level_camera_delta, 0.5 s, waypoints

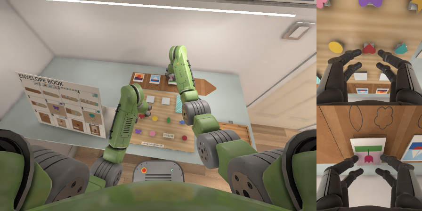R 110 645 607, 5 94 33, -99 1 12, 51, tips 18 -33 146, 18 34 147, -18 23 144, -18 -23 145. L -96 645 325, 2 98 20, -99 -1 14, 38, tips 19 27 146, 18 -26 147, -18 -27 146, -18 27 147. Base. Head 0 60. Camera 684, 0 87 50, 100 0 0

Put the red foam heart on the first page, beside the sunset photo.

R497508500502501500485t500507498i500488498m500500500r500501500 L501501499500500500495t500497500i500504500m500503500r500496500 B500500500 E500500
